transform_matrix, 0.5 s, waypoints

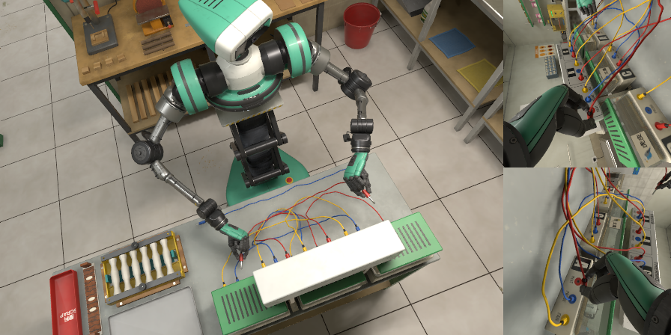R 589 -246 81, 81 -25 -53, 29 96 0, 1, tips 15 37 124, 16 60 125, 7 45 63, -10 43 56, -22 42 51. L 586 232 269, 79 24 -56, -28 96 1, 1, tips 15 -36 124, 17 -59 125, 7 -45 63, -10 -43 56, -22 -42 51. Base. Camera 927 -149 1370, -46 4 -88, 33 94 -12
right matrix: -0.510 0.294 0.808 0.589 0.160 0.956 -0.247 -0.246 -0.845 0.003 -0.535 0.081; gripper: 0.001; thumb: 0.015 0.037 0.124; index: 0.016 0.060 0.125; middle: 0.007 0.045 0.063; ring: -0.010 0.043 0.056; little: -0.022 0.042 0.051
left matrix: -0.541 -0.283 0.792 0.586 -0.154 0.959 0.237 0.232 -0.827 0.006 -0.563 0.269; gripper: 0.001; thumb: 0.015 -0.036 0.124; index: 0.017 -0.059 0.125; middle: 0.007 -0.045 0.063; ring: -0.010 -0.043 0.056; little: -0.022 -0.042 0.051
base: 0.000 0.000 0.000

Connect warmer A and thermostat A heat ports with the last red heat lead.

right matrix: -0.533 0.147 0.833 0.603 0.087 0.989 -0.119 -0.234 -0.842 0.009 -0.540 0.073; gripper: 0.000; thumb: 0.016 0.045 0.122; index: 0.017 0.050 0.123; little: -0.021 0.042 0.051
left matrix: -0.562 -0.150 0.813 0.611 -0.088 0.989 0.122 0.215 -0.823 -0.003 -0.569 0.263; gripper: 0.000; thumb: 0.017 -0.044 0.122; index: 0.017 -0.052 0.123; middle: 0.007 -0.045 0.062
